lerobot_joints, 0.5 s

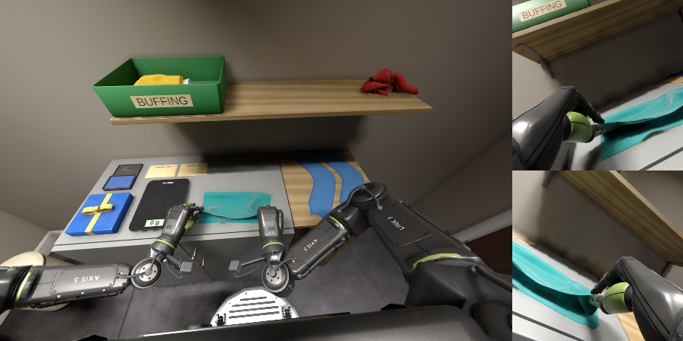R joints 60 20 -124 122 -33 -114 116, 386 -45 847, 71 4 -71, 71 -4 71, 0, tips 15 39 125, 17 51 126, 6 45 63, -10 43 56, -22 42 51. L joints 51 63 -112 122 -66 -62 137, 409 164 844, 65 -39 -65, -69 5 -72, 0, tips 14 -39 125, 17 -52 126, 6 -45 63, -10 -43 56, -22 -42 51. Torso joints 413. Base. Camera 100 -5 1380, 67 -5 -74, -8 -100 0
{"right_j1.pos": 59.7, "right_j2.pos": 20.2, "right_j3.pos": -124.4, "right_j4.pos": 122.2, "right_j5.pos": -33.2, "right_j6.pos": -114.4, "right_j7.pos": 115.8, "right_grip.pos": 0, "right_thumb_x.pos": 14.5, "right_thumb_y.pos": 38.9, "right_thumb_z.pos": 125.3, "right_index_x.pos": 16.6, "right_index_y.pos": 51.1, "right_index_z.pos": 125.5, "right_middle_x.pos": 6.3, "right_middle_y.pos": 44.8, "right_middle_z.pos": 63.0, "right_ring_x.pos": -10.1, "right_ring_y.pos": 43.0, "right_ring_z.pos": 55.8, "right_little_x.pos": -21.9, "right_little_y.pos": 41.9, "right_little_z.pos": 50.9, "left_j1.pos": 50.6, "left_j2.pos": 62.6, "left_j3.pos": -112.1, "left_j4.pos": 122.4, "left_j5.pos": -65.9, "left_j6.pos": -62.3, "left_j7.pos": 137.4, "left_grip.pos": 0, "left_thumb_x.pos": 13.9, "left_thumb_y.pos": -39.2, "left_thumb_z.pos": 125.5, "left_index_x.pos": 16.5, "left_index_y.pos": -51.7, "left_index_z.pos": 125.7, "left_middle_x.pos": 6.4, "left_middle_y.pos": -44.8, "left_middle_z.pos": 62.7, "left_ring_x.pos": -9.8, "left_ring_y.pos": -42.9, "left_ring_z.pos": 55.6, "left_little_x.pos": -21.7, "left_little_y.pos": -41.6, "left_little_z.pos": 51.1, "t1.pos": 412.9, "forward.pos": 0.0, "left.pos": 0.0, "turn_left.pos": 0.0}

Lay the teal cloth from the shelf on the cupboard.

{"right_j1.pos": 54.0, "right_j2.pos": 20.3, "right_j3.pos": -123.5, "right_j4.pos": 119.6, "right_j5.pos": -39.6, "right_j6.pos": -114.5, "right_j7.pos": 113.6, "right_grip.pos": 0, "right_thumb_x.pos": 16.3, "right_thumb_y.pos": 53.7, "right_thumb_z.pos": 120.4, "right_index_x.pos": 18.6, "right_index_y.pos": 38.4, "right_index_z.pos": 121.1, "right_middle_x.pos": 6.4, "right_middle_y.pos": 44.5, "right_middle_z.pos": 63.1, "right_ring_x.pos": -10.2, "right_ring_y.pos": 43.2, "right_ring_z.pos": 55.7, "right_little_x.pos": -21.6, "right_little_y.pos": 41.9, "right_little_z.pos": 50.9, "left_j1.pos": 47.5, "left_j2.pos": 61.5, "left_j3.pos": -113.5, "left_j4.pos": 119.9, "left_j5.pos": -71.3, "left_j6.pos": -65.2, "left_j7.pos": 139.9, "left_grip.pos": 0, "left_thumb_x.pos": 16.5, "left_thumb_y.pos": -54.4, "left_thumb_z.pos": 120.6, "left_index_x.pos": 19.2, "left_index_y.pos": -39.5, "left_index_z.pos": 121.3, "left_middle_x.pos": 6.4, "left_middle_y.pos": -44.8, "left_middle_z.pos": 62.6, "left_ring_x.pos": -9.9, "left_ring_y.pos": -43.1, "left_ring_z.pos": 55.2, "left_little_x.pos": -21.4, "left_little_y.pos": -41.6, "left_little_z.pos": 51.2, "t1.pos": 413.4, "forward.pos": 0.0, "left.pos": 0.1, "turn_left.pos": 0.0}
